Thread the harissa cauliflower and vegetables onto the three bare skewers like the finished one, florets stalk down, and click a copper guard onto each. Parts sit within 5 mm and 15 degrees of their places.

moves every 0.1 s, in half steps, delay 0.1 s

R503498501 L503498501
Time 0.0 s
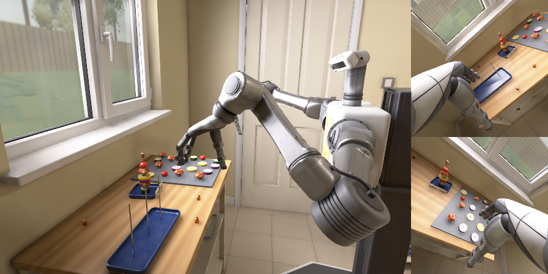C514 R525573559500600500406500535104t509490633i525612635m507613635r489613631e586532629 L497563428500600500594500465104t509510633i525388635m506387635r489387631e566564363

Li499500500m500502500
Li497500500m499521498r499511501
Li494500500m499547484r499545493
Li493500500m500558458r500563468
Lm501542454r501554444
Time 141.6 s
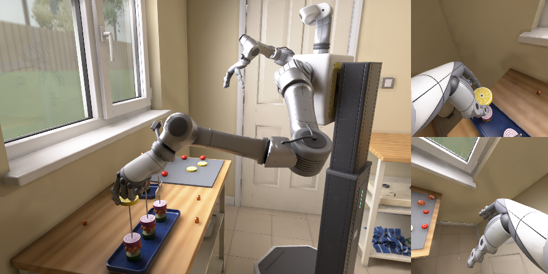C514 R540525643500600500427500569104t509490633i525612635m507613635r489613631e624484683 L447582412469591528565499576031t513483634i517420635m507452568r489454560e568553419

L503536501t501489499
L503554501t501489499e502524514
L504576498t501489499e503534521
L504590500t501489499e502542528
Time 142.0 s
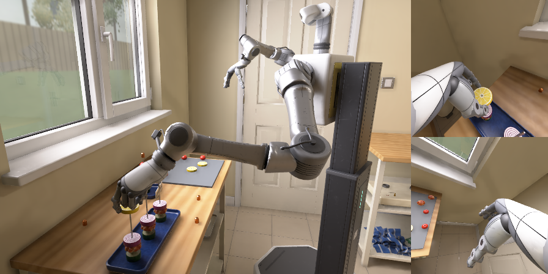C514 R541525643500600500428500569104t509490633i525612635m507613635r489613631e624484683 L447589412469591528565499576031t513483634i517420635m507452568r489454560e568557421

L503578501t501489499e499540527
L503556501t501489499e498528521
L503534501t501489499
L504524500t501489499
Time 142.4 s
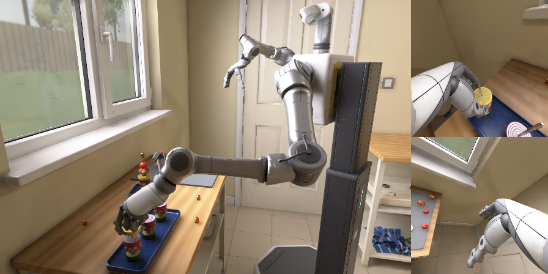C514 R540525643500600500427500569104t509490633i525612635m507613635r489613631e624484683 L446605412469591528565499576031t513483634i517420635m507452568r489454560e568564426

L503514501t501489498
L502508499t501489498
Lt501489498
Lt501489499
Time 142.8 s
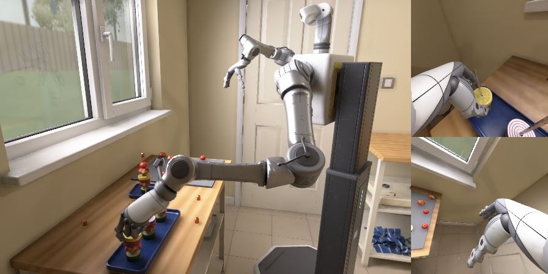C514 R541525643500600500428500569104t509490633i525612635m507613635r489613631e624484683 L447609412468591528565500576031t513483634i517420635m507452568r489454560e568566427

Lt501489499
hold
Lt500491499i500507499
L503500501t500497500i500503500
Lt500501500i500499500
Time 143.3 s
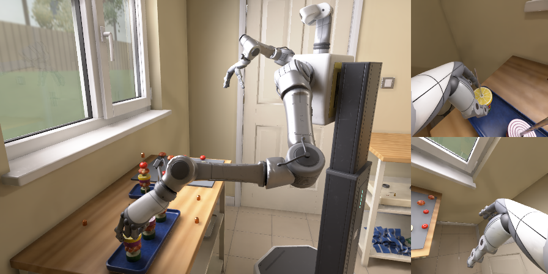C514 R541525643500600500427500569104t509490633i525612635m507613635r489613631e624484683 L447609412468591528565500576031t513483634i516420635m507452568r489454560e568566428

L503498501
L504492498t500501500i500499500
L504480498
L502464499t499503500i500498500
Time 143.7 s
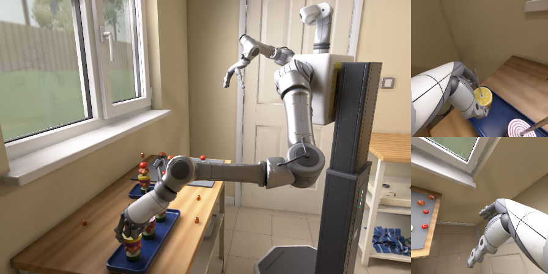C514 R540525643500600500427500569104t509490633i525612635m507613635r489613631e624484683 L447609412468591528565500576034t513485634i516418635m507452568r489454560e568566428

L503436501t499506500i500492500m500501504r500501503
L503412503t498509500i500488500m500501507r500502506
L505394506t499506500m500502508r500503507
L506390517500502500500m500500507r500502507e497448469
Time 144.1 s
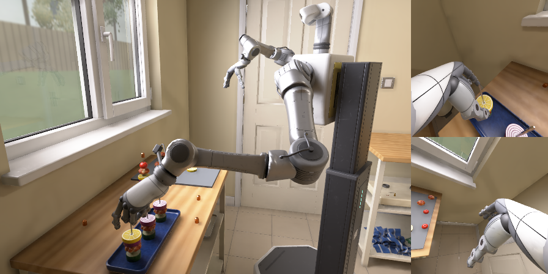C514 R540525643500600500427500569104t509490633i525612635m507613635r489613631e624484683 L447596412468591527565500576045t512492634i516408635m507453573r489456564e569562424

L512414547500514500500m500500505e507454473
L520444579500528500500t500499500r500500503
L526472602500534500500m500500502
L528484610500534500500
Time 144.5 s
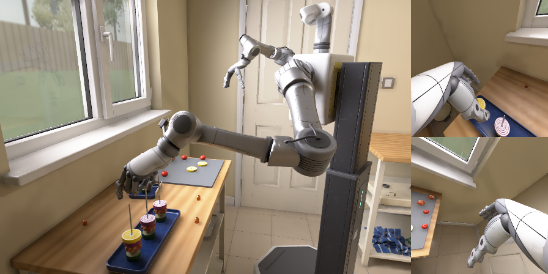C514 R541525643500600500427500569104t509490633i525612635m507613635r489613631e624484683 L450580424472591530574500568048t511493634i516405635m507453579r489457570e570553419

L528494610502536499500r500500501
L529498608502538499500
L529502608502540499500
L528504610503542501500e498490495
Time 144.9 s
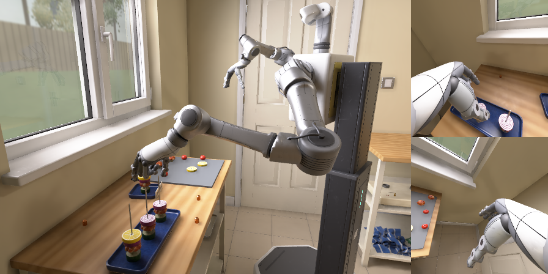C514 R540525643500600500428500569104t509490633i525612635m507613635r489613631e624484683 L455579446480591536588500548047t511493634i516405635m507453580r489457571e573552418

L527508615503542501500e491492495
L528512617502540499500
L528516617502536499500
L527518615502536499500
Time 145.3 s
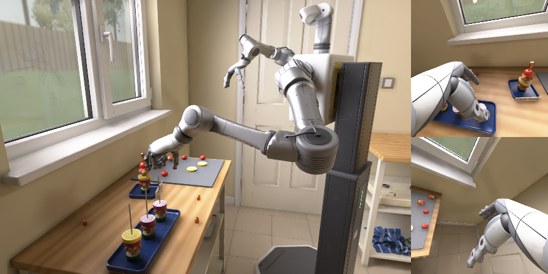C514 R541525643500600500428500569104t509490633i525612635m507613635r489613631e624484683 L461581469491591540598500522047t511493634i516405635m507453580r489457571e572551417

L527520615503534501500
L529522614502532499500
L529524614502530499500
L527526615502530499500
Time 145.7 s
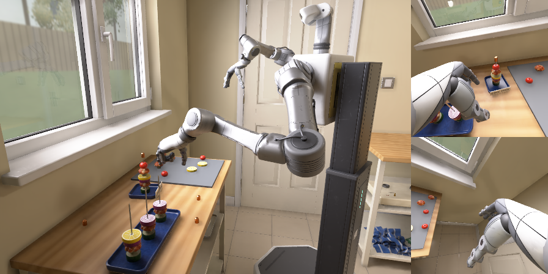C514 R541525643500600500428500569104t509490633i525612635m507613635r489613631e624484683 L467586492501591542600500499047t511493634i516405635m507453580r489457571e566554420

L527528615503530501500
L528528612501528502500
L528528612500530500500
L527528613502532499500
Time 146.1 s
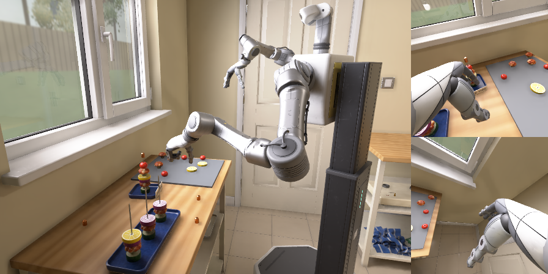C514 R540525643500600500427500569104t509490633i525612635m507613635r489613631e624484683 L473592515508591541598500479047t511493634i516405635m507453580r489457571e557560426

L527528613502532499500
L527530613502534499500
L528530612500534500500
L528528612501534502500
